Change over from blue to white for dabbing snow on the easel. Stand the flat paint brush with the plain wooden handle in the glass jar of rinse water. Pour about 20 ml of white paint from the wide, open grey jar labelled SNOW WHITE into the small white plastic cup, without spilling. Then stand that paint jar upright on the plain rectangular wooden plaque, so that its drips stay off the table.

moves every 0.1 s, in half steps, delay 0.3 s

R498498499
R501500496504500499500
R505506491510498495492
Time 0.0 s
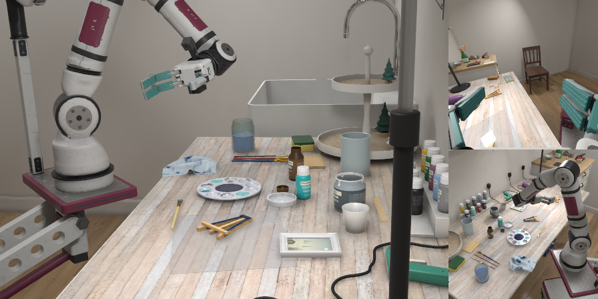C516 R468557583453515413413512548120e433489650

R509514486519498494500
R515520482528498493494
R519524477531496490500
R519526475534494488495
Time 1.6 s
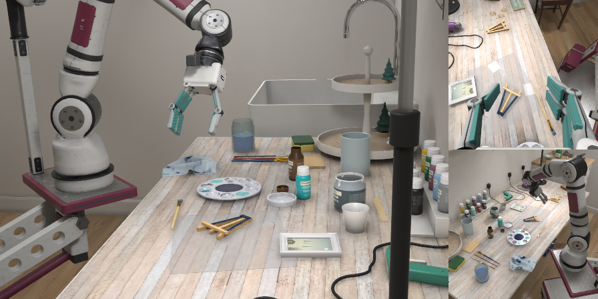C516 R483577568478583448408500539080e428487639

R478546514529484489500
R466550520527480488486
R456556529527478488500
R450560535527478490490
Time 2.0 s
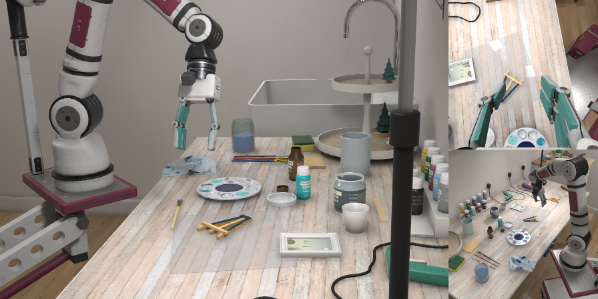C516 R483586568491594467404501530060e427487635

R452564534523480493500
R458572528523480495500
R469576521519484500500
R482570510514490503500
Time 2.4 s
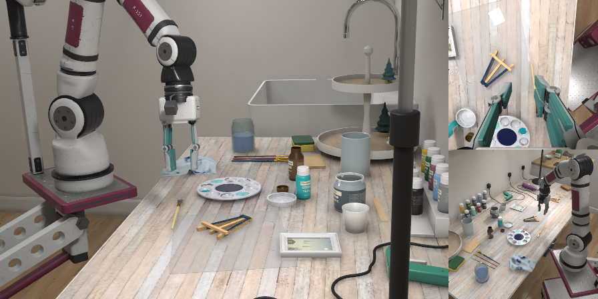C516 R473599574501599485401504514040e422486632

R492554506509494505500
R496538501507496505497
R498520499503496503497
R496506499
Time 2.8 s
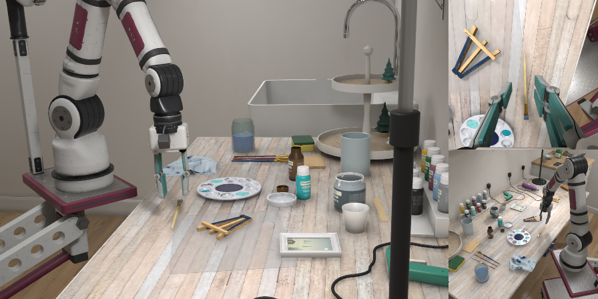C516 R468615578502600498400502505040e428489625

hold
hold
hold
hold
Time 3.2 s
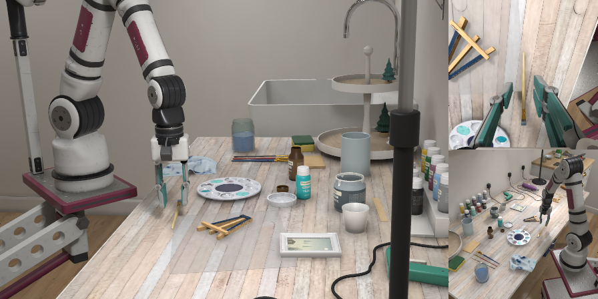C516 R468620578500600500400500502037e433491622

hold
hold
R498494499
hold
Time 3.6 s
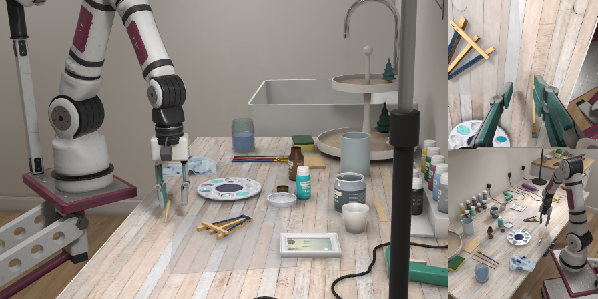C516 R468620578500600500400500502037e433491622

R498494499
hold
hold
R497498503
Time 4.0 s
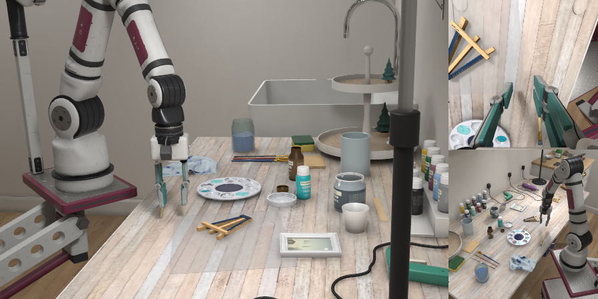C516 R468619578500600500400500502037e433491622

R490498518
R481498536500496500500
R470498555501492498500
R464498568501492498500
R465502564500492500500
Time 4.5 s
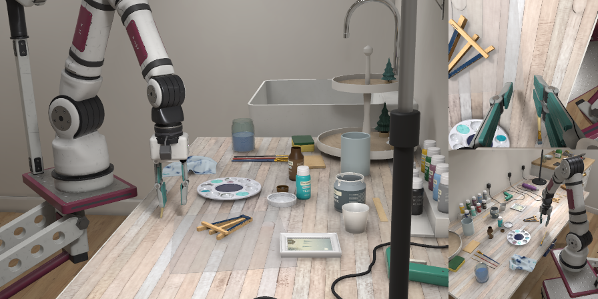C516 R467619580500600500400500502037e432491623

R471510551
R483516530502496501500
R492516510
R496510501
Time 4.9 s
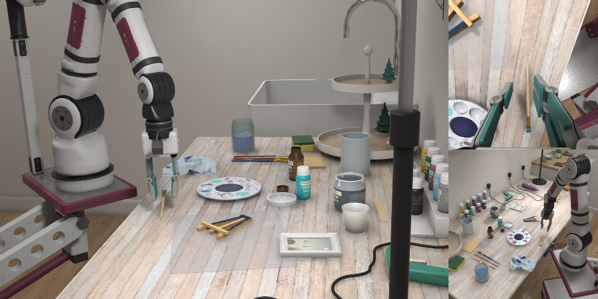C516 R460620593500600500400500497037e424487629

R498502499
hold
hold
hold
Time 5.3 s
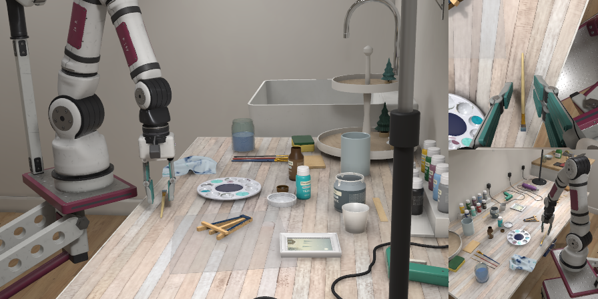C516 R458623597500600500400500495037e425488628

R499502502
R499506504
R499506504
R499506504500498500500
R498508506
